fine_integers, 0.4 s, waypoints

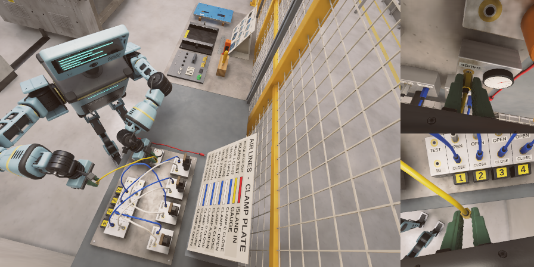R 562 -267 160, 21 17 -96, 66 -75 1, 15. L 599 12 79, 47 33 -82, -57 82 0, 15. Base. Camera 1002 -161 1062, -32 41 -85, 66 74 11
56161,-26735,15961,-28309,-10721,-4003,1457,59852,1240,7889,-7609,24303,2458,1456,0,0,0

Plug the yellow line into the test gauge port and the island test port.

56237,-26686,15969,-28298,-10715,-3998,42,59952,1248,6454,-7596,24343,2392,0,4,-1,0
